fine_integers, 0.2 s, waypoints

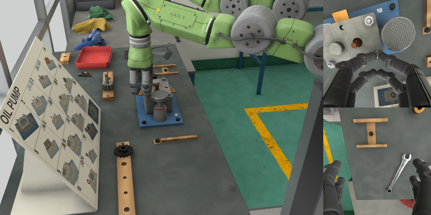R 445 -432 111, 0 0 -100, 100 1 0, 126, tips 18 -74 147, 18 74 146, -18 74 147, -18 -75 147. L 538 -67 90, 0 0 -100, 25 97 0, 1, tips 19 9 146, 18 -8 146, -18 -7 146, -18 8 146. Base. Camera 584 834 606, -10 -84 -54, -99 12 -2
44451,-43249,11082,-22097,-22299,35,12610,1835,-7409,14684,1842,7393,14646,-1842,7357,14662,-1842,-7454,14679,53814,-6738,8969,3980,31139,20,71,1851,869,14555,1842,-802,14571,-1842,-746,14580,-1843,762,14571,0,0,0

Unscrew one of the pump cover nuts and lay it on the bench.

44462,-43244,11086,-22098,-22300,32,12610,1836,-7428,14598,1842,7353,14667,-1842,7449,14685,-1842,-7444,14686,53442,-7437,8996,10500,29594,22,949,1851,1369,14655,1842,-1302,14671,-1842,-1188,14617,-1842,1104,14601,6,9,0
